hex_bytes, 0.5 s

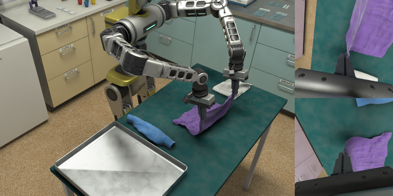R 258 874 981, 19 98 -11, -72 21 66, 2. L 448 874 1173, 10 97 -21, -75 22 63, 2. Base. Camera 1003, 0 62 79, 100 -1 0

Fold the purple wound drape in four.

810A8C7A48CE7FA85DF91806A5C7AC8D180A856F90800800800
